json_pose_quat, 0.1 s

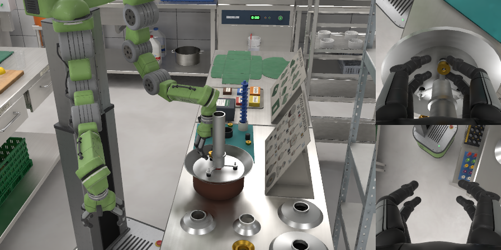R 379 -492 177, -19 28 -94, 82 58 1, 75, tips 18 -45 147, 18 45 147, -18 45 146, -18 -45 147. L 460 78 123, 3 -3 -100, 62 78 0, 27, tips 18 22 147, 18 -21 146, -18 -21 146, -18 23 147. Base. Camera 1198 -1353 1149, -44 76 -48, 87 49 -3
{"right": {"position": [0.379, -0.492, 0.177], "rotation": [0.151, -0.451, -0.876, -0.082], "gripper": 0.075, "thumb": [0.018, -0.045, 0.147], "index": [0.018, 0.045, 0.147], "middle": [-0.018, 0.045, 0.146], "ring": [-0.018, -0.045, 0.147]}, "left": {"position": [0.460, 0.078, 0.123], "rotation": [0.019, 0.330, 0.944, -0.007], "gripper": 0.027, "thumb": [0.018, 0.022, 0.147], "index": [0.018, -0.021, 0.146], "middle": [-0.018, -0.021, 0.146], "ring": [-0.018, 0.023, 0.147]}, "base": [0.000, 0.000, 0.000]}

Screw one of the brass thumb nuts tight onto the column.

{"right": {"position": [0.378, -0.494, 0.176], "rotation": [0.151, -0.451, -0.876, -0.083], "middle": [-0.018, 0.045, 0.147]}, "left": {"position": [0.468, 0.084, 0.124], "rotation": [0.023, 0.331, 0.943, -0.010], "thumb": [0.018, 0.021, 0.147], "middle": [-0.018, -0.022, 0.146], "ring": [-0.018, 0.019, 0.146]}}
